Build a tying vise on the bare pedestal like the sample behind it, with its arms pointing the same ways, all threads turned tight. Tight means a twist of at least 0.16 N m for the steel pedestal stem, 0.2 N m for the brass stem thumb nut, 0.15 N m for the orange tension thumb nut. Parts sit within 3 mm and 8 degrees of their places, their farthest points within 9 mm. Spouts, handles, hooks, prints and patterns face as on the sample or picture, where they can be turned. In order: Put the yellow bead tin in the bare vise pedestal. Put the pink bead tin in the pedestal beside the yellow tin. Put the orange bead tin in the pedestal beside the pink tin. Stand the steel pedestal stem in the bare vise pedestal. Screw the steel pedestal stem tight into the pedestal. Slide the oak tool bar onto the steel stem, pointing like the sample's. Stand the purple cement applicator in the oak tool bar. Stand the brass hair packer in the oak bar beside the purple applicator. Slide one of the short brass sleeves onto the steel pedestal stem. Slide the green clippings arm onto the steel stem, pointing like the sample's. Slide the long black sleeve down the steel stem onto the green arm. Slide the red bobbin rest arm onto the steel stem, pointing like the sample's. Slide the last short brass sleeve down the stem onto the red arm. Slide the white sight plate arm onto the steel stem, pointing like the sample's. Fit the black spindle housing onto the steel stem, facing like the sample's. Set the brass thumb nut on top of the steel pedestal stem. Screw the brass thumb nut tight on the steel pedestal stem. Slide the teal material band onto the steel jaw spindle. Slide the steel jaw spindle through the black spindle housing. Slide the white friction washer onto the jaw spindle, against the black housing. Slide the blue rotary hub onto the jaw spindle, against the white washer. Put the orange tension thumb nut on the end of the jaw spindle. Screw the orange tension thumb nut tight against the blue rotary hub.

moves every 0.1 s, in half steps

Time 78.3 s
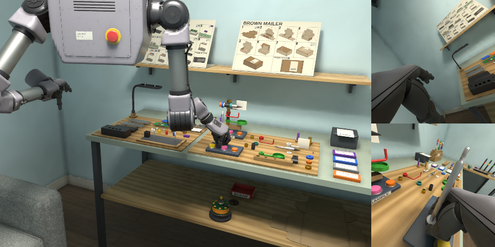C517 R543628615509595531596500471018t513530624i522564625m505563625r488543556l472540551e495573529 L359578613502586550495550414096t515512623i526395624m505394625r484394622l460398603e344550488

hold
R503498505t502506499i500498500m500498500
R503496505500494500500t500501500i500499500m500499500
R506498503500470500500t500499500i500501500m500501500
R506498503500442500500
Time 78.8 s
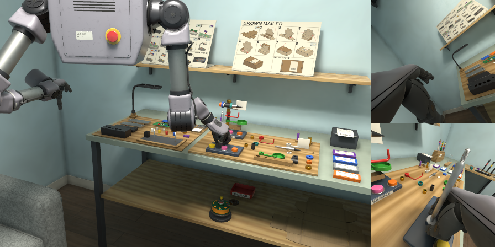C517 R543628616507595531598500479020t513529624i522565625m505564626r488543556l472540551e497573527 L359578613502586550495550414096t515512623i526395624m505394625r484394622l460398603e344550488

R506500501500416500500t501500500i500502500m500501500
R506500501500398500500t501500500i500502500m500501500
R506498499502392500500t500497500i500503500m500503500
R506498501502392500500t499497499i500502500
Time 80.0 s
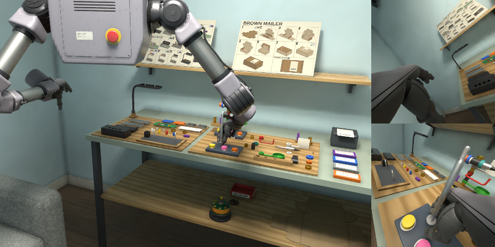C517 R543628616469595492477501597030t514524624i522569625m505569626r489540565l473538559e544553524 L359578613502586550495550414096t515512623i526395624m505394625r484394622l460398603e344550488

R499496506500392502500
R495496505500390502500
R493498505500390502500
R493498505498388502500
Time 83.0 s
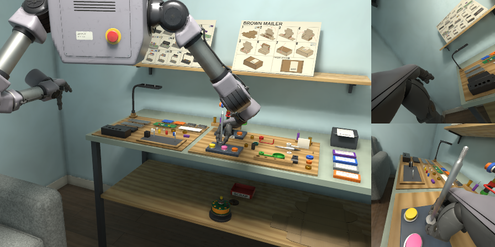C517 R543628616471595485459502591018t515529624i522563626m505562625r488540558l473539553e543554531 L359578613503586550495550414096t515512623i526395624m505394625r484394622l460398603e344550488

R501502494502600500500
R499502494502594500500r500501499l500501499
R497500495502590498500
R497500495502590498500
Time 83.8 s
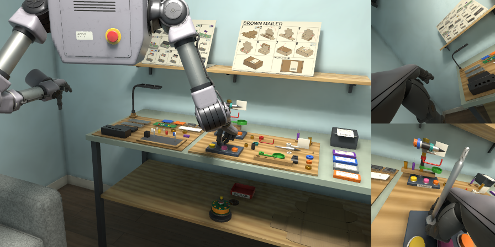C517 R543628615480595525579501561018t514529624i522563626m505562625r488543556l472541551e517566510 L359578613502586550495550414096t515512623i526395624m505394625r484394622l460398603e344550488

R494500501500610498500
R493500503500608498500
R493500503500594498500
R495500505500576498500t504511497
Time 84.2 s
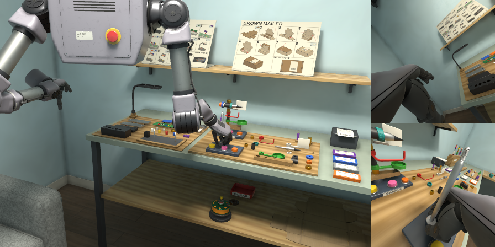C517 R543628615502595532600501492018t514529624i522563626m505562625r488543556l472541551e499573523 L359578613502586550495550414096t515512623i526395624m505394625r484394622l460398603e344550488

R497500506500546498500
R499500504498518498500
hold
R499498504500502500500
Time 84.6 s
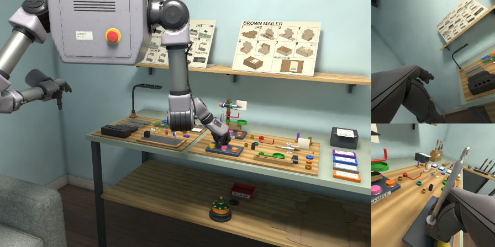C517 R543628615509595531596500472018t515529624i522563626m505562625r488543556l472541551e495573529 L359578613502586550495550414096t515512623i526395624m505394625r484394622l460398603e344550488

hold
Rt502509498i500496498
Rt501504499i500498499m500498499
R501498504500498500500t500499500i500500501m500501500
R501496504500476500500i500500501
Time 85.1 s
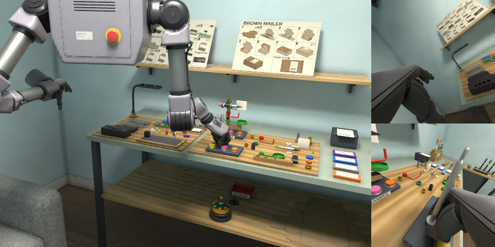C517 R543628616509595531596500473021t514528624i522564626m505563626r488543556l472541551e495573529 L359578613502586550495550414096t515512623i526395624m505394625r484394622l460398603e344550488

R503498505500446500500t500499500i500501500m500501500
R506500501500418500500t500499500
R506500499500402500500t500497500i500503500m500501500
R504498499500394500500t500495500i500504500m500504500
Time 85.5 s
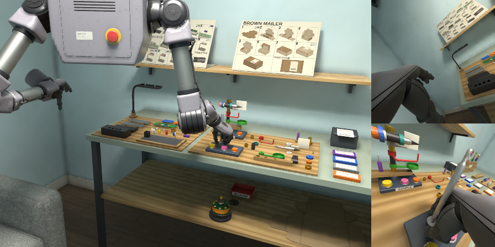C517 R543628616490595530595500532025t515526624i522566626m505565626r488543556l472541551e505571516 L359578613503586550495550414096t515512623i526395624m505394625r484394622l460398603e344550488

R504498501502390502500m500503500
R506498503502396502500t500499500i500503499m500504499r500498504l500498503
R506498503502404500500r500497506l500499504
R503498505500408500500i500501500r500497507l500499504
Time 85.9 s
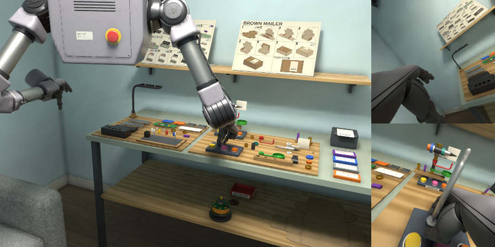C517 R543628616472595516549500587031t515524624i522569625m505569625r489540560l473539554e526562509 L359578613503586550495550414096t515512623i526395624m505394625r484394622l460398603e344550488

R504500503500412502500r500499506l500499505
R503500505500412502500
R503498505500410502500l500499504
R501496506500406502500r500500501
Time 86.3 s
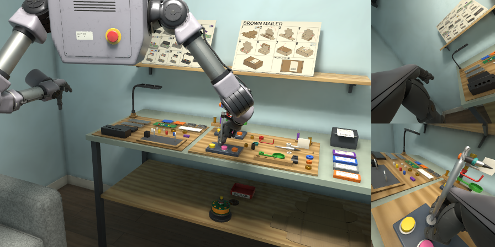C517 R543628616468595496488501599031t515524624i522569626m505570625r489540565l473538559e542554519 L359578613502586550495550414096t515512623i526395624m505394625r484394622l460398603e344550488

R499496506500400502500
R497496508500394502500
R495498507498390502500
R495498505498390502500
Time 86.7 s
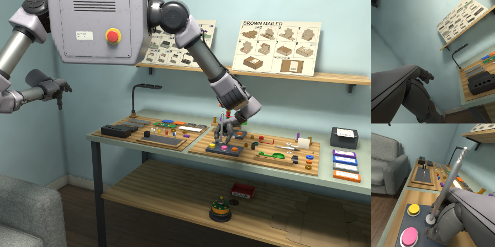C517 R544628616480595476424500565031t515524624i522569626m505570625r489540566l473538560e541555543 L359578613502586550495550414096t515512623i526395624m505394625r484394622l460398603e344550488

R493498503498388502500
R492498503498390500500
R490496503496402499500
R490496501496420499500
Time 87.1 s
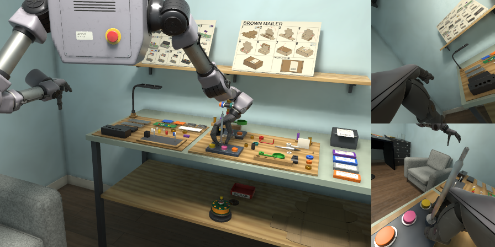C517 R543628616501595468400500499031t515524624i522569626m505570625r489540566l473538560e528551573 L359578613502586550495550414096t515512623i526395624m505394625r484394622l460398603e344550488

R494496499496448499500
R496496499496474499500
hold
hold
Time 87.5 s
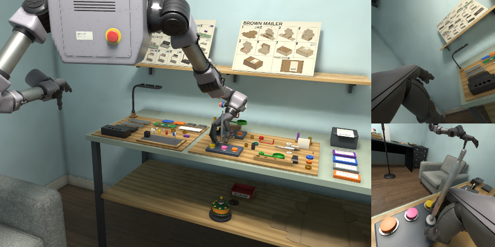C517 R543627616506594468402500481031t515524624i522569626m505570625r489540566l473538560e523548581 L359578613502586550495550414096t515512623i526395624m505394625r484394622l460398603e344550488

hold
R500500500
Rt500501501i500497500m500499501
R500502498t500504501i499494500m500496501
R500504498m500495500
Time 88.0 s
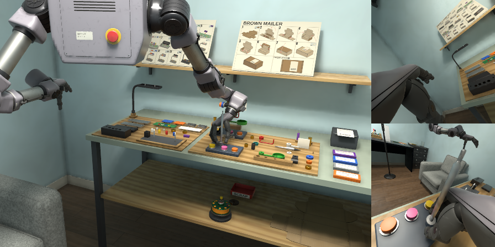C517 R543628616506594467402500481028t515525625i522567626m505569626r489540566l473538560e523548582 L359578613502586550495550414096t515512623i526395624m505394625r484394622l460398603e344550488

Rt500506500i499494500m500494500
Rt500506500i500499500m500494500
Rt500506500m500499500
Rt501503499i500496499m500498499
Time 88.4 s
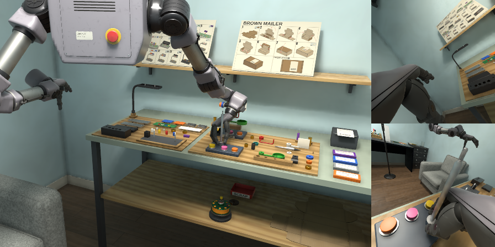C517 R543628616506594467402500481020t514530625i522565626m505565626r489540566l473538560e523548582 L359578613502586550495550414096t515512623i526395624m505394625r484394622l460398603e344550488

Rt501507497i499493498m500495497r500501499l500500499
R500500500502508500500t501508497i499492498m500494497r500500497l500500497
R502500500502534500500
R506500501500562500500m500496499r500500497l500500498
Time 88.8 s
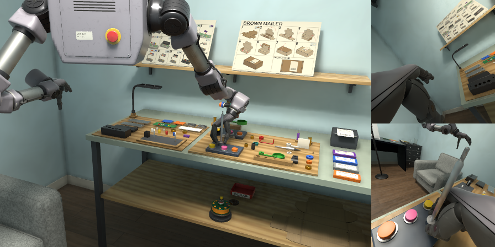C517 R543628616501595467400500496018t514530624i522563626m505564625r489540563l473538557e525550578 L359578613502586550495550414096t515512623i526395624m505394625r484394622l460398603e344550488

R508502501500588500500t501510498m500496499r500500497l500500498
R508502499502604500500i499493498m500495498l500500498
R507500497502610500500t501511497i499492498r500500497l500500498
R505500497502610500500m500494498l500500498
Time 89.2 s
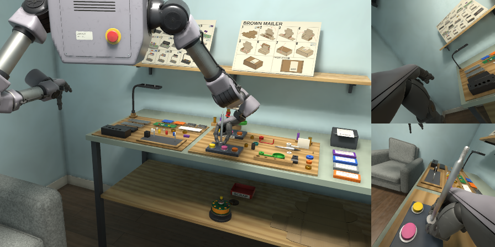C517 R543628616480595474422501563018t515530624i522563626m505564625r489540559l473538555e537555553 L359578613503586550495550414096t515512623i526395624m505394625r484394622l460398603e344550488

R505500495502612500500r500501497l500501498
R505500495502610500500l500501498
R503502494502602500500
R501502494502600500500t501512497r500501499l500501498
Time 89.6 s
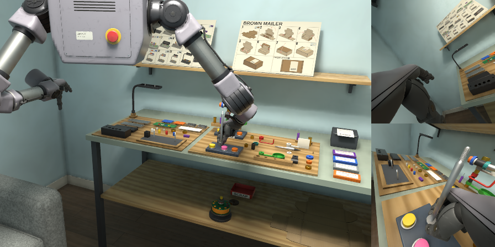C517 R543628616468595494487502599018t515530624i522563626m505563625r488541557l473539552e544553524 L359578613503586550495550414096t515512623i526395624m505394625r484394622l460398603e344550488

R501502494502594500500
R499500496502590500500
R499500496502588498500m500496499r500502499l500501499
R498500498502590498500
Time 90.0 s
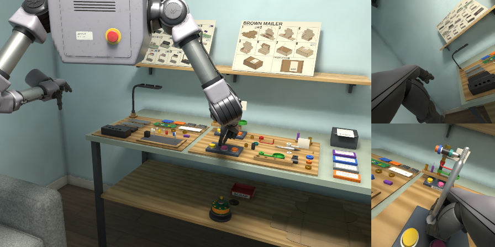C517 R543628615471595515549501587018t514530624i522563626m505563625r488543556l472540551e532559510 L359578613502586550495550414096t515512623i526395624m505394625r484394622l460398603e344550488

R496500497502594498500
R496500497500598498500
R496502499500604498500
R496500501500608498500
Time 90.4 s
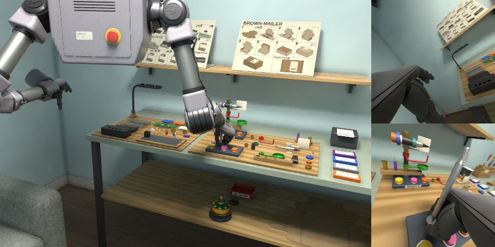C517 R543628616488594531594501533018t514530624i522563626m505563625r488543556l472540550e511568512 L359578613502586550495550414096t515512623i526395624m505394625r484394622l460398603e344550488

R496500501498608498500
R495500503498594498500
R495500503498572498500
R498500502500542498500t504512497m500495498
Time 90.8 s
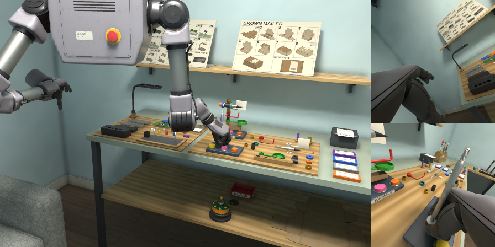C517 R543628616508595532597500474018t513530624i522562626m505563626r488543556l472540550e497573527 L359578613502586550495550414096t515512623i526395624m505394625r484394622l460398603e344550488

hold
hold
R502500502498500500500
hold
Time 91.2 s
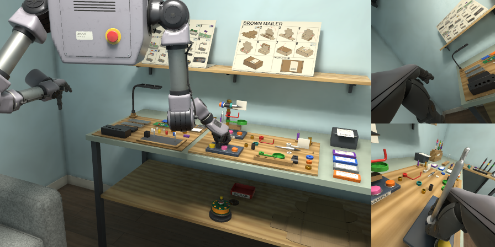C517 R543628616510595531596500471018t514529625i522562626m505563625r488543556l472540550e495573529 L359578613502586550495550414096t515512623i526395624m505394625r484394622l460398603e344550488

Rt502510497i500494498m500496498
R500498502t501504499i500498499m500499499
R502498502500496500500t500499500i500501500m500501500
R502498502500474500500
R504498501500444500500t500499500i500501500m500501500
